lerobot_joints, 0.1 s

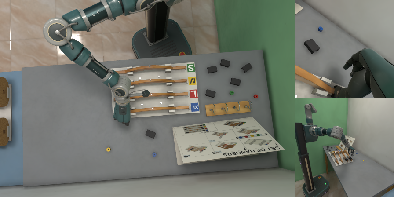R joints 10 97 -41 120 36 -48 85, 421 -430 882, 1 -1 -100, 87 -48 1, 30, tips 15 16 124, 15 77 125, 7 43 73, -10 40 65, -21 39 59. Torso joints 709. Base. Camera 540 -372 2119, -12 5 -99, 44 90 -1
{"j1.pos": 10.2, "j2.pos": 96.8, "j3.pos": -40.8, "j4.pos": 119.5, "j5.pos": 35.6, "j6.pos": -48.0, "j7.pos": 85.1, "grip.pos": 31, "thumb_x.pos": 15.0, "thumb_y.pos": 15.7, "thumb_z.pos": 124.1, "index_x.pos": 14.6, "index_y.pos": 77.0, "index_z.pos": 125.0, "middle_x.pos": 6.5, "middle_y.pos": 43.5, "middle_z.pos": 73.3, "ring_x.pos": -9.7, "ring_y.pos": 40.3, "ring_z.pos": 65.1, "little_x.pos": -21.1, "little_y.pos": 38.6, "little_z.pos": 58.8, "t1.pos": 709.4, "forward.pos": 0.0, "left.pos": 0.0, "turn_left.pos": 0.0}

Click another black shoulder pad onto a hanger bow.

{"j1.pos": 15.9, "j2.pos": 79.2, "j3.pos": -33.4, "j4.pos": 116.4, "j5.pos": 35.1, "j6.pos": -69.6, "j7.pos": 79.7, "grip.pos": 31, "thumb_x.pos": 15.1, "thumb_y.pos": 15.8, "thumb_z.pos": 124.1, "index_x.pos": 14.6, "index_y.pos": 76.7, "index_z.pos": 125.0, "middle_x.pos": 6.5, "middle_y.pos": 43.5, "middle_z.pos": 73.6, "ring_x.pos": -9.8, "ring_y.pos": 40.8, "ring_z.pos": 65.3, "little_x.pos": -20.8, "little_y.pos": 38.6, "little_z.pos": 59.1, "t1.pos": 709.2, "forward.pos": 0.0, "left.pos": 0.0, "turn_left.pos": 0.0}
